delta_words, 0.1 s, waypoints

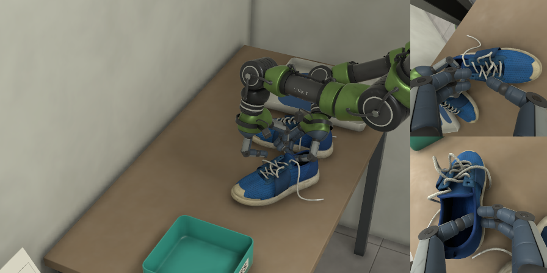R 223 1158 1478, -58 75 -33, -49 0 87, 1, tips 0 -10 128, 12 7 129, -12 9 130. L 166 1085 1417, 46 89 2, -85 44 -29, 23, tips 0 21 129, 12 -20 131, -12 -20 131. Base. Camera 1213, -1 59 81, 100 1 0

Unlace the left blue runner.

R right 2 down 7 near 2 tipaway 0 close 1t500515489i500489494m500487493 L right 9 down 13 near 9 tipnear 6 cw 15 tipright 5 close 7t500496500i500504500m500504500 B500500500
